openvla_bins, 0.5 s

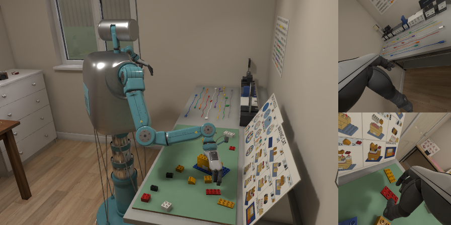R 206 301 1134, 6 92 38, 5 38 -92, 27, tips 16 18 107, 16 76 108, 6 43 74. L -189 -293 2019, 3 92 39, -91 19 -38, 96, tips 15 12 123, 21 -106 124, 4 -106 125. Base. Camera 781, -3 -92 -39

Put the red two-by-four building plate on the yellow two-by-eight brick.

119 143 123 132 143 138 70 128 128 128 128 128 128 128 128 128 128 128 128 128 128 128 255 128 128 128 128 128 128 128 128 128 128 128 128
